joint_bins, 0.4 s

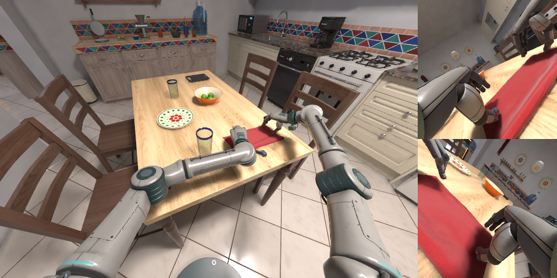R joints 77 38 123 29 -54 -71 -40, 746 -367 36, 22 15 -96, 78 57 27, 50, tips 15 15 122, 21 80 123, 4 80 123, -13 80 120, -27 82 106. L joints 74 -3 93 70 -21 83 -118, 664 -181 40, 57 -5 -82, -82 6 -57, 50, tips 15 -15 122, 21 -80 123, 3 -80 123, -13 -81 120, -28 -82 106. Torso joints 649. Camera 133 -3 540, 73 -3 -69, -4 -100 0

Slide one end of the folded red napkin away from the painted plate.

126 123 129 119 129 130 120 137 128 128 128 128 128 128 128 128 128 128 128 128 128 128 128 123 126 127 123 125 124 132 136 128 128 128 128 128 128 128 128 128 128 128 128 128 128 128 128
